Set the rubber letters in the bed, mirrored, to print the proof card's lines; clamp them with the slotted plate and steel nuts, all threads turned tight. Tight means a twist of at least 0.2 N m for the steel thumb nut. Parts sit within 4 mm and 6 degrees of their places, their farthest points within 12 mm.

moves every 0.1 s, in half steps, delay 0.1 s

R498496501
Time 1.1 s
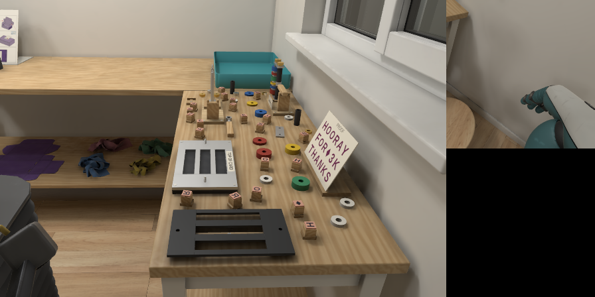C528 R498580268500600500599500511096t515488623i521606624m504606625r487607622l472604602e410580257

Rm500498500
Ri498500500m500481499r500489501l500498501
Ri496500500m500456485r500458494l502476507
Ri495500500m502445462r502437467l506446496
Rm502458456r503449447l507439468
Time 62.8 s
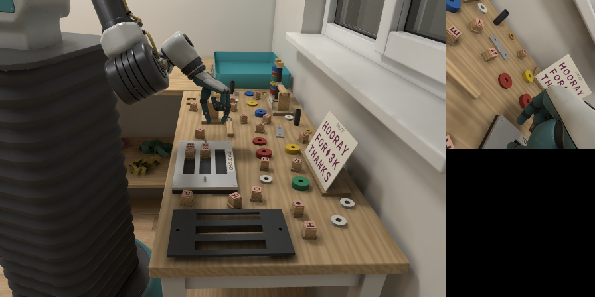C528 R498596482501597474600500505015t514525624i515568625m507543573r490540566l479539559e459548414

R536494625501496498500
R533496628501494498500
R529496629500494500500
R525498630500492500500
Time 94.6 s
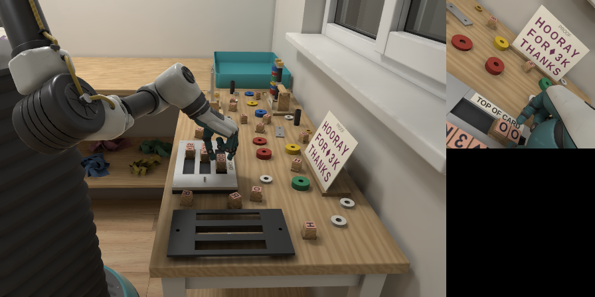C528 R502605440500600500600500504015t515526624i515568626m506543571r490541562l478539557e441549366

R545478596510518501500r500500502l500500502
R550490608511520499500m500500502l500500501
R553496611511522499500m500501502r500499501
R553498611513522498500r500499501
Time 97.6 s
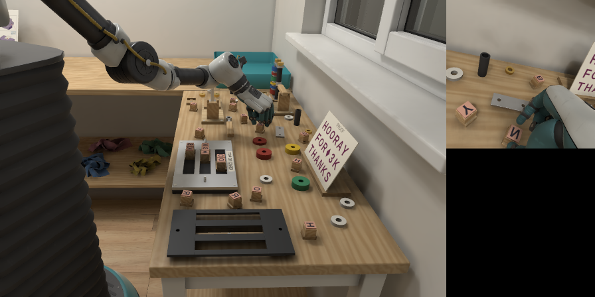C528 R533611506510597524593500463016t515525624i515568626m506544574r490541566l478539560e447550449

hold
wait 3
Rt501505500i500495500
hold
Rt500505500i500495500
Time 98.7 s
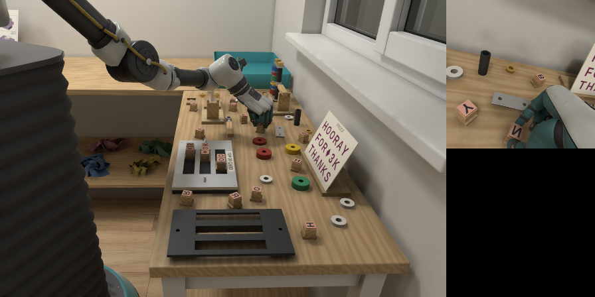C528 R533612506510597524593500462009t515529625i515563626m506544574r490541566l478539560e447549449

Rm500500497l501500497
Rt501516495i502486495m500500497r500500497l501500497
Rm500500497r500500497
R496484499m500500497l500500498
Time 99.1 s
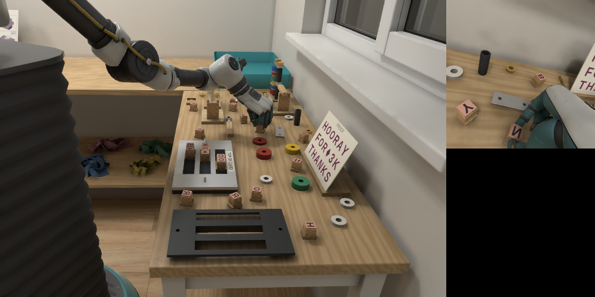C528 R533612506510597524593500462008t515530624i515562625m507544571r490540562l479539556e447549449

R496466499m500500497r500500497l500500498
R489450488500498500500
R473446471501494498500m500500497r500501497l500501498
R458448457499492498500
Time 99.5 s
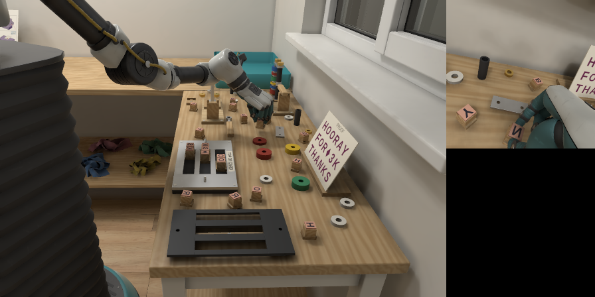C528 R533607505510597524593500463008t515531624i515562625m507544567r490540559l479540554e447551447

R444460442499488498500m500500497l500501498
R429474429499484496500r499501499
R418490416499482496500
R412494410497480495500m500501499r499501499l500501499
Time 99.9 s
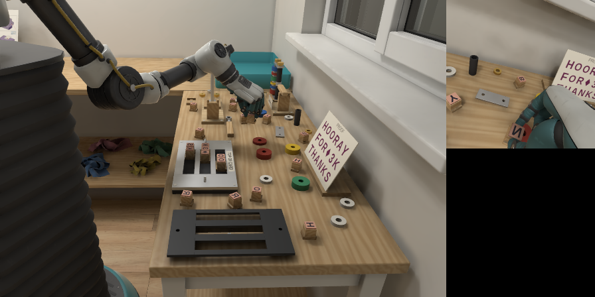C528 R522599494510596524596497471008t515531624i515562625m507544564r490541557l479541552e440562429

R409498405497480495500
R407498404499480496500
R407498404499478496500
R407498404500478494500
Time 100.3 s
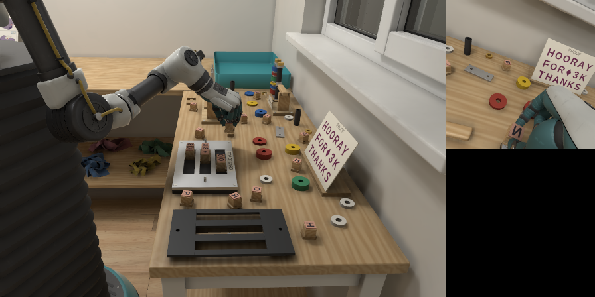C528 R505599475511596525598493484008t515531624i515562625m507545563r490542556l478542551e429567401

R409500407500480494500
R415500415499480496500
R427502429499484498500
R449506452501488498500
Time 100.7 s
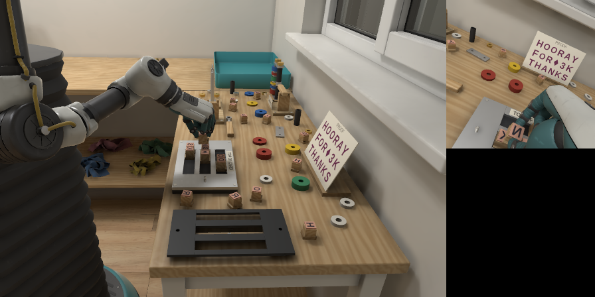C528 R486599455511596526599489499008t515531624i515562625m507545563r490542556l478542551e417560373

R474508476
R490506493
hold
hold
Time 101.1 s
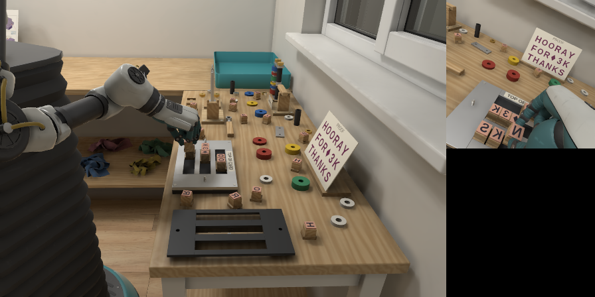C528 R479600448510596527599488504008t515531624i515562625m507545563r490542556l478542551e413555363

R499498502
hold
hold
R501498504
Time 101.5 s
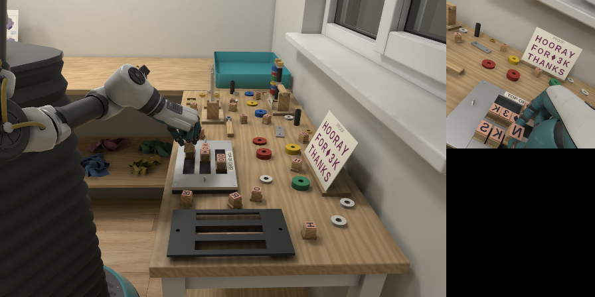C528 R479600448510596527599488504008t515531624i515562625m507545563r490542556l478542551e413555362

R500500506
hold
hold
hold
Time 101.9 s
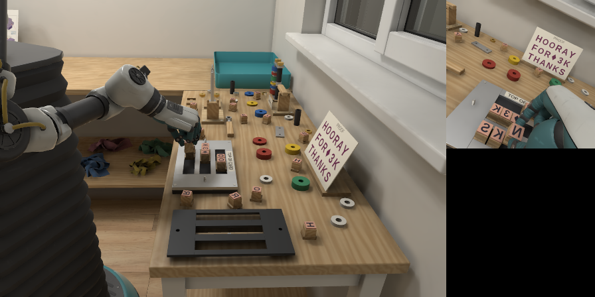C528 R480601448510596527599488504008t515531624i515562625m507545563r490542556l478542551e413555363

R499498502
R500502500498500499500
R500512500
R499520502
R499524502
R499524502
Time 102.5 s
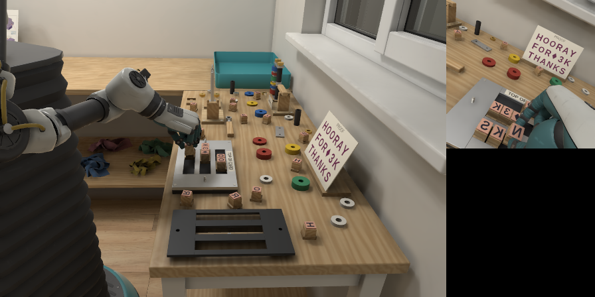C528 R480603448511596526599488504008t515531624i515562625m507545563r490542556l478542551e412556364

R499518502
R499512504
R496506507
R493502508
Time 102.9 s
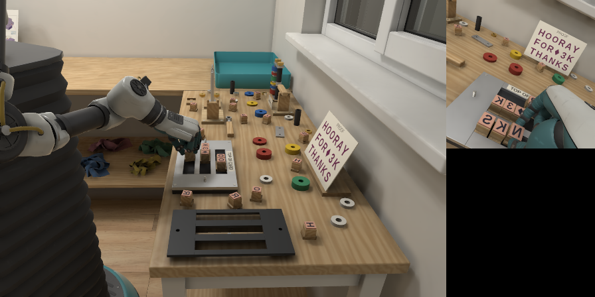C528 R480607448511596526599488504008t515531624i515562625m507545563r490542556l478542551e410557365

R498502508500500506500
R503504503500500515500
R508506502499500518500
R508506502497498516500
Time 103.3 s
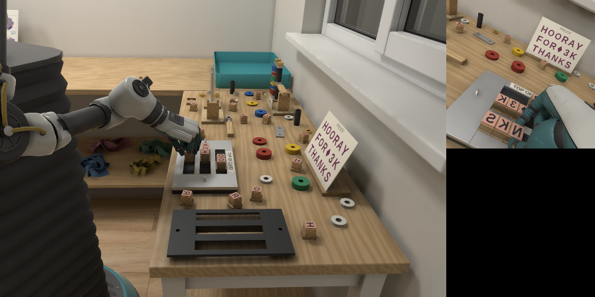C528 R479608449506596526600492504008t515531624i515563625m507545563r490542556l478542551e412557365

hold
R499500502499500504500
hold
hold
